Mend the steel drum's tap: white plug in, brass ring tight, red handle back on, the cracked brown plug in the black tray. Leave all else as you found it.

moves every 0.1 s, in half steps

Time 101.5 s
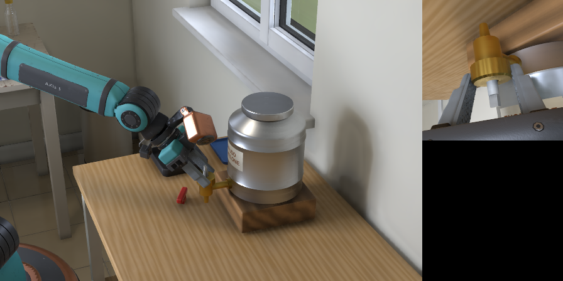C530 R498722597568572484523500597042

R500494497500562497500
R500492497500564497500
R501490498500568497500
R498492499500578497500
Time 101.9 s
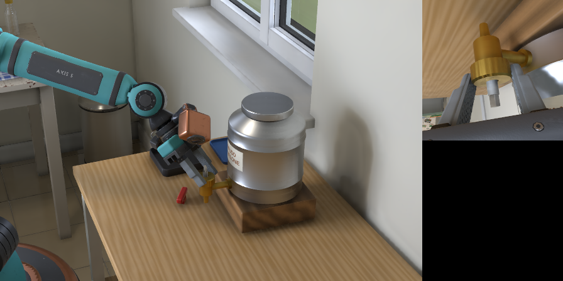C530 R497722596558572462555501584042

R497494500500590497500
R494496501498588496500
R496496502498576496518
R496498502498554496500
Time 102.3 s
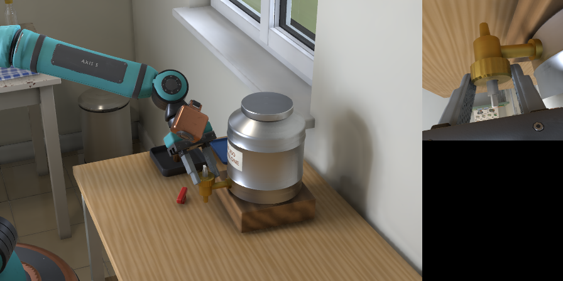C530 R496722595535571439586501551048

R499498502
R498498499500498500500
R500496500500462500500
R500496503500434500500
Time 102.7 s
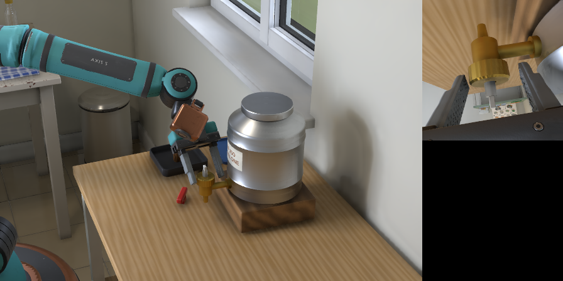C530 R497722595532571437589500546060

R500496503500416500500
R502498504500412500500
R502496504501416498500
R502496504500424497500
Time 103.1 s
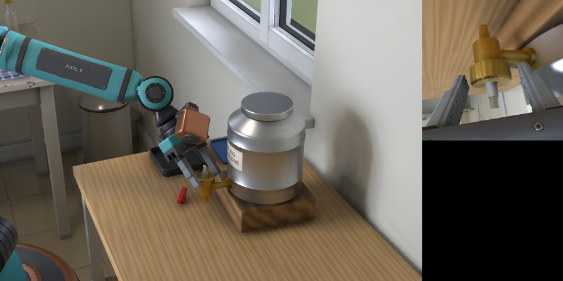C530 R497722596553572454565501576060

R500494503500432497500
R500494503500438497500
R500494503500442497500
R500494503500444497500
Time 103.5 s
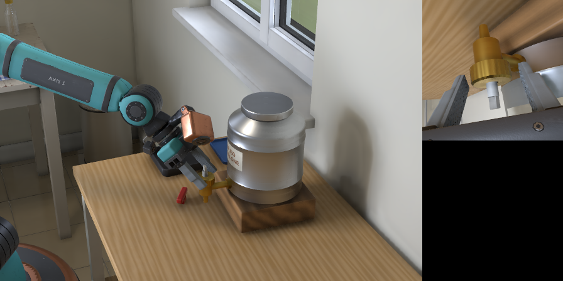C530 R497722597566572477533500594060

R500494503500442497500
R499496504501438498500
R501496506501432498500
R501494506501424498500
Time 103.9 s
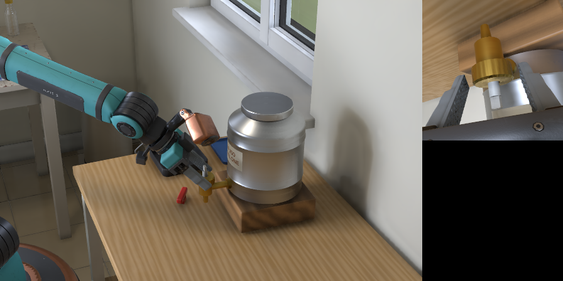C530 R497722597570572502497500600060

R500494507501410498500
R498494509502398497500
R498494509502386497500
R497496508502382497500
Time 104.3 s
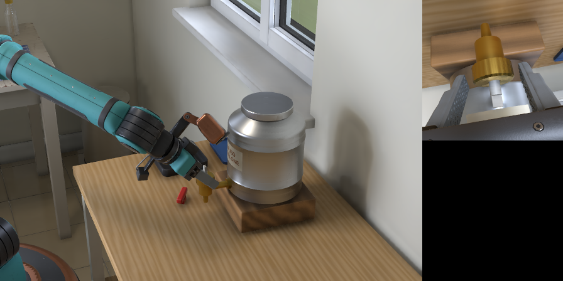C530 R498722598560572535449500586060

R494496505501392498500
R492496504503410500500
R492496504503440500500
hold
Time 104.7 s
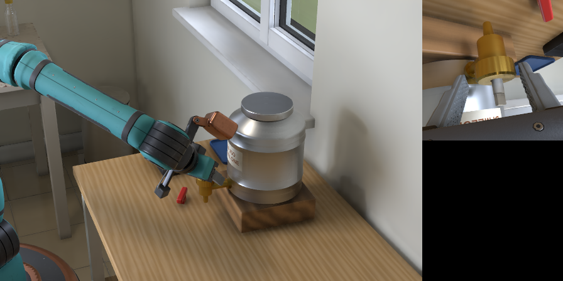C530 R497722599536571561414500550060

hold
hold
hold
hold
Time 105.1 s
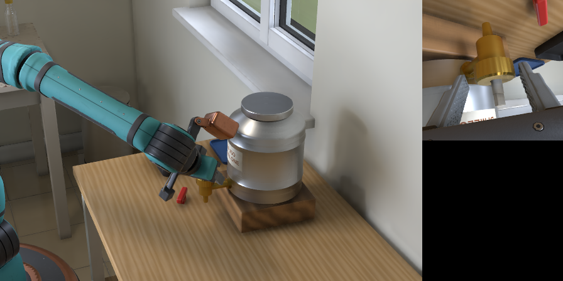C530 R497722599532570563411500545060

R496498502499500502460
R496498502499504502460
R495498504500518500460
R496496502500538500490
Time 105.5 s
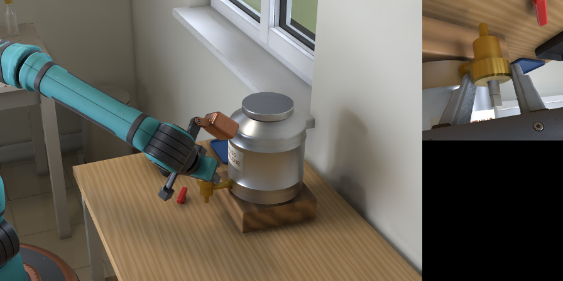C530 R497722599533571562412500547042

R494496501500566500490
R494496501499590502490
R496494499499606502500
R497492498499612502500
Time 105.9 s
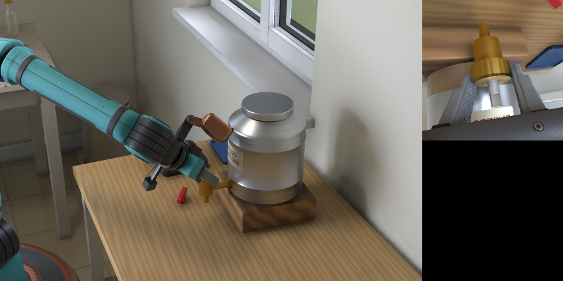C530 R497722598555571544438500579042

R498492499499604502500
R498492499500594500500
R501492498498584499500
R501492498498574499500
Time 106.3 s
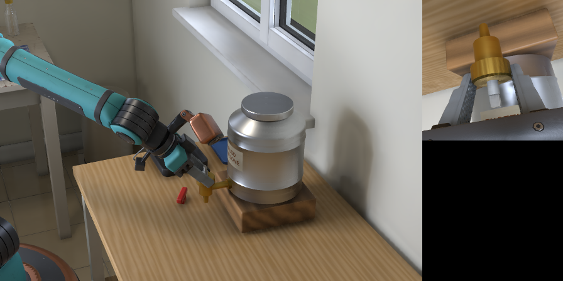C530 R498722597569572509487500599042

R500494500500568497500
R498494499500562497500
R498494499500560497500
R500494497500560497500
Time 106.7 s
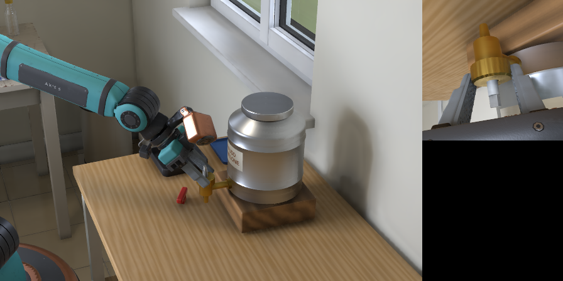C530 R498722597568572484523500597042

R500494497498562499500
R501492498498564499500
R501490498498568499500
R501492498497578498500
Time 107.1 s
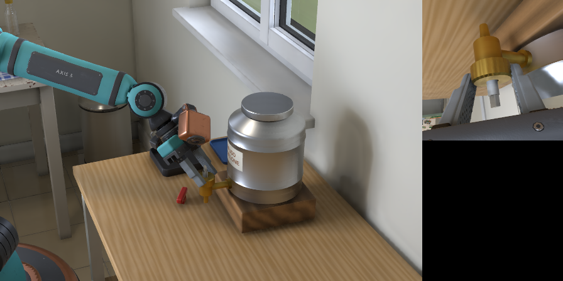C530 R497722596558572462554500584042

R498496499497590498500
R496496499497588498500
R494498501497574498518
R497498500497552498500
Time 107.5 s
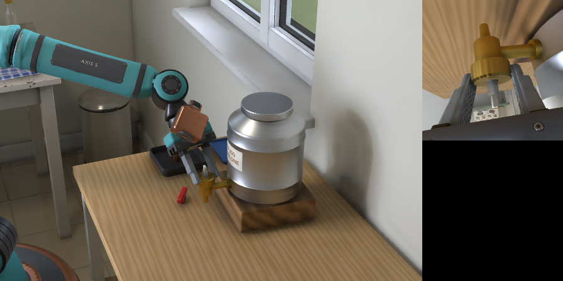C530 R496722595535572440586501551048

R499498502497530498500
R498496499498500499500
R499496502500464500500
R500496503500434500500
